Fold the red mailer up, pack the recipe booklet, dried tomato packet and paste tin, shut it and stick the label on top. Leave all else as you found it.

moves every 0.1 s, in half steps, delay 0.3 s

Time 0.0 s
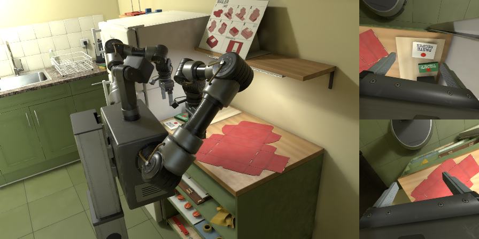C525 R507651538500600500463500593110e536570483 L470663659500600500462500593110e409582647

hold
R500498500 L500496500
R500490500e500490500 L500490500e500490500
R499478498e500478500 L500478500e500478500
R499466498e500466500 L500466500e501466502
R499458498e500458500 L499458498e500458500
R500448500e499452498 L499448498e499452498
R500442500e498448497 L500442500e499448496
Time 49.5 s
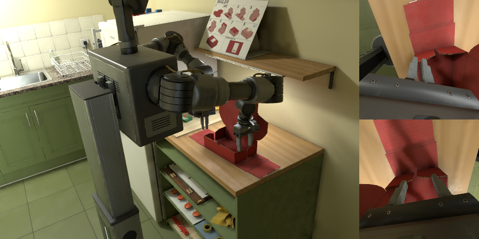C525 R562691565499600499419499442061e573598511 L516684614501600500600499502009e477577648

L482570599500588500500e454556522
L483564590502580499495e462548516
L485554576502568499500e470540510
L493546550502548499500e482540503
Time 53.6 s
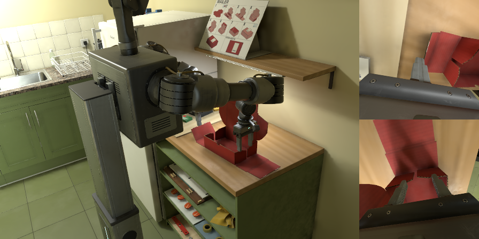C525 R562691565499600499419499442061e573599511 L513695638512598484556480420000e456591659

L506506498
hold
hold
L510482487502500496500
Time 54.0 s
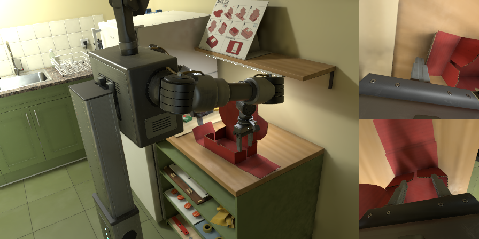C525 R562691565499600499419499442061e573599511 L515699636512598483556479420000e458594658

L519460476506500491512
L525446466508502484500
L525450466504502479530e481476512
L526460465504502475500e478484511
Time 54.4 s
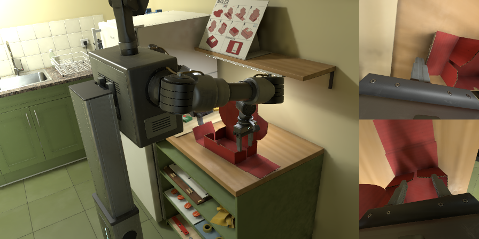C525 R562691565499600499419498442061e573598511 L517696634515598484556479420000e458593658

L534470462501502472535
L536484461500504473500
L536496461495504476517
L534508462492504483500
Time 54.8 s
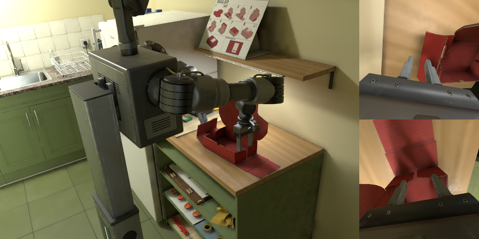C525 R562691565499600499419499441061e574599511 L521687628530595488551473418043e454589660

L531516462489504488500
L529520466490504493500
L526520471491504494482
L523512470
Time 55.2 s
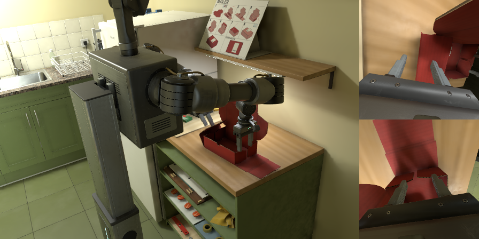C525 R562691564499600499419499441061e574599511 L527687620541589483546464419060e453594660

L523506468497502500474
L521506462501500502500
L516512461505498504470
L511520472516496511500
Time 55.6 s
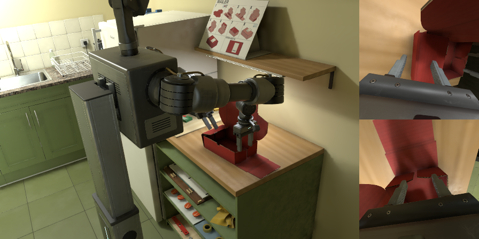C525 R562691564499600499419498441061e574599511 L532689614544587479543459420060e456597658

L506528488524492519477
L503534498531490524500e591488452
L506544495532490526500
L508552494532492526500
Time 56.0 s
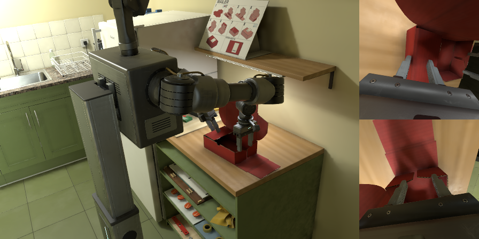C525 R562691565499600499419499442061e574599511 L533691610539591488548469418033e465598654

R502518499 L511550494530492523500
L508550494519494516500
L508544494508498507490
L503534498498500501490
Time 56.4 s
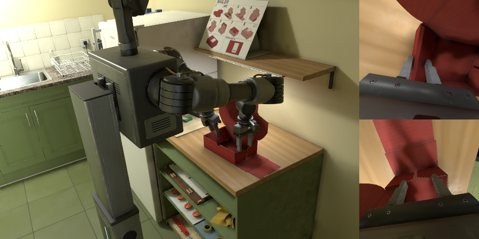C525 R562691565499600499419499442061e573599511 L533698609524596512557496418032e483597641

L500522503496502501490
L496516508496502501490
L494514512498502501490
L494514512500500503490
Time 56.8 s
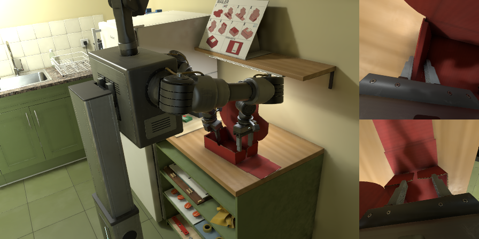C525 R562691564499600499419498442061e573599511 L534702609522596515558500418026e486600638

L496514511502500503490
L496514511502500503490
L496514511502500503490
hold
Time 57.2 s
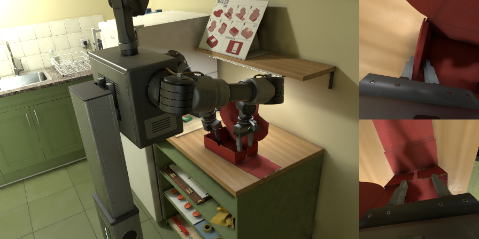C525 R562691564498600500419498442061e573599511 L533702610523596514557498418024e484600639

hold
L496510511
L496508511
hold
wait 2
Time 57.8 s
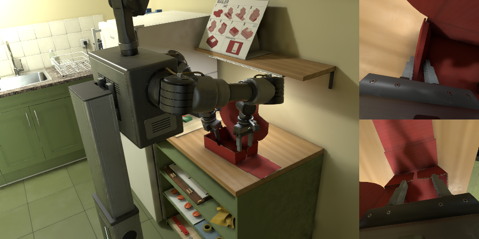C525 R562691564498600500419498442061e573599511 L533702610523596513557498418023e484600640

hold
hold
hold
L496500511
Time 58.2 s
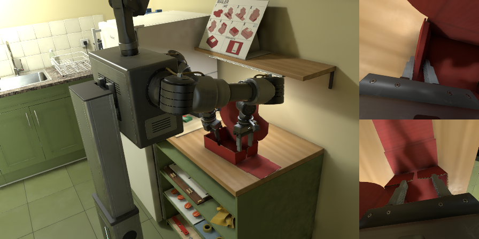C525 R562691564498600500419498442061e573599511 L533702610523596513557497418023e484600640

L496494511
L497494510
L498498507502500503490
L498500507502500503490
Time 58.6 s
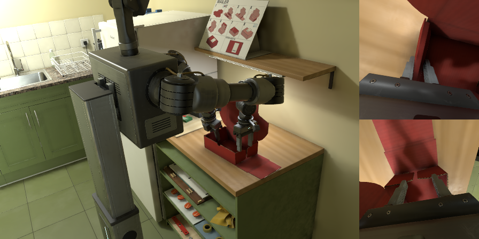C525 R562691564498600499419498442061e573599511 L533702610523596513558497418022e484600640

L498500507502502503490
hold
L501502504503502500491
L501502504503500500491
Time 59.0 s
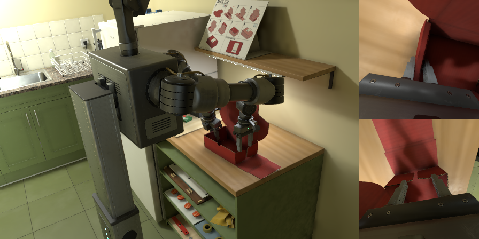C525 R562691564498600499419498442061e573599511 L533701610522597514558498419019e484600640

L501502504503500500491
hold
L502502503501502502493
L502502503502502503493
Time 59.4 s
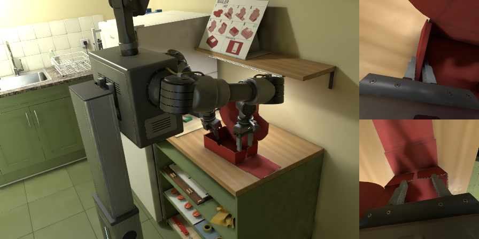C525 R562691565498600499419498442061e573599511 L533701611522597514558498418015e484600640

L502502503501502502493
L504502502503500500494
L504502502503500500494
L503502500503500500494
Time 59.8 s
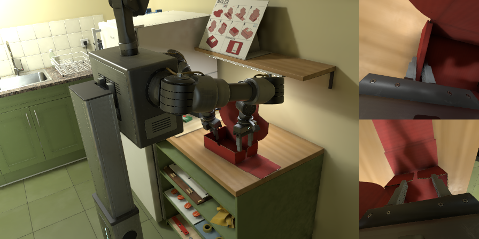C525 R562691565498600499419498442061e573599511 L532701611521597514558499418013e484600640

hold
L504502499500502500500
hold
hold
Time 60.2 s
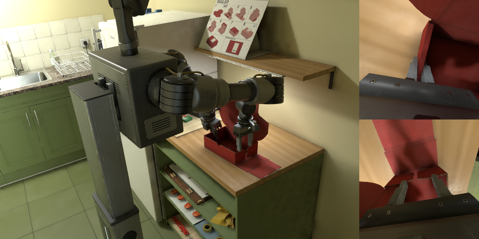C525 R562691565498600499419498442061e573599511 L532701611521597515558500418009e484600640

L503510500
L503520500
L503526500
L503534500
L503536500
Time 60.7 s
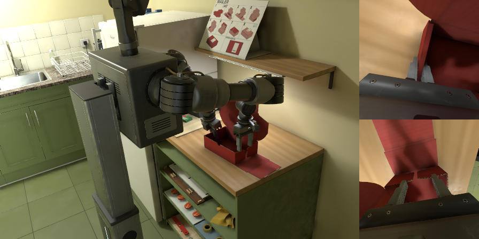C525 R562691565499600500419499442061e573599511 L532701611521597515558500418009e484600640

L502538499
L502536499
L502534499
hold
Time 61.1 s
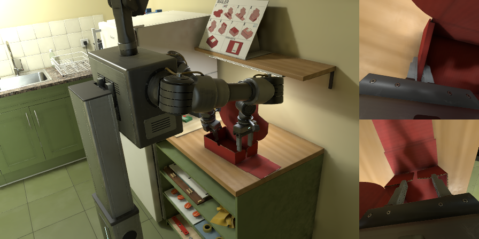C525 R562691565498600500419498442061e573599511 L532704611522596516558500418010e484602639

hold
L502516499
L502510499
L502508499
